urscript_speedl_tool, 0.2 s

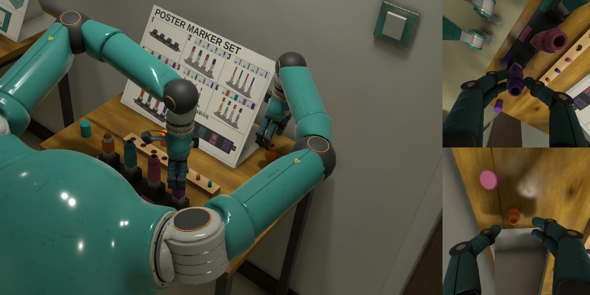R 205 994 1136, -6 100 5, -61 1 -79, 52, tips 0 -35 145, 12 34 146, -12 34 147. L -33 950 929, 0 100 0, 6 0 100, 24, tips 0 21 146, 12 -19 147, -12 -21 146. Base. Camera 1069, 5 67 74, 100 -7 0

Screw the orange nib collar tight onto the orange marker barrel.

speedl(in_tool([0.000, 0.000, 0.000, 0.00, 0.00, 0.00]), a=5) # right
rq_move(150) # right
set_thumb([0.000, 0.000, 0.000]) # right
set_index([0.000, 0.000, 0.000]) # right
set_middle([0.000, 0.000, 0.000]) # right
speedl(in_tool([0.000, 0.000, 0.000, 0.00, 0.00, 1.21]), a=5) # left
rq_move(238) # left
set_thumb([0.000, 0.009, 0.000]) # left
set_index([0.000, 0.003, 0.001]) # left
set_middle([0.000, 0.015, 0.000]) # left
set_base([0.000, 0.000, 0.00])
